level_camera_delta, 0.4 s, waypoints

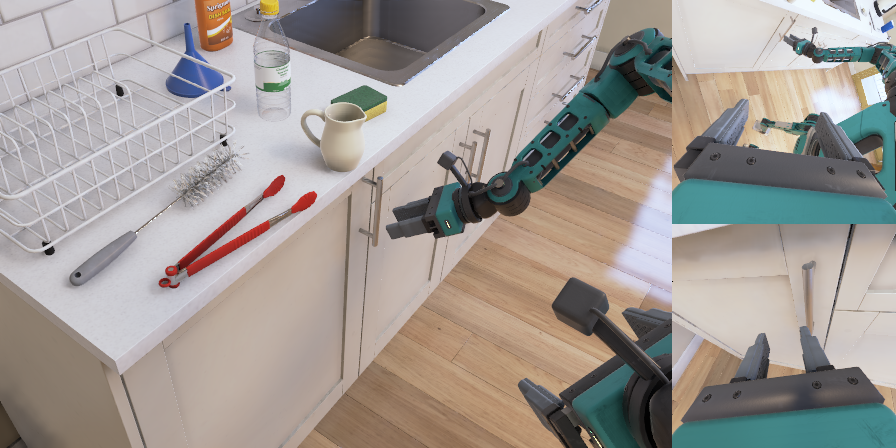R 130 759 885, -83 51 23, 30 6 95, 44. L 214 416 315, -1 66 75, 82 -43 38, 94. Camera 1539, 1 65 76, 100 -2 0

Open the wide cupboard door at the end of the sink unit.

R495517539505522496486 L500500500
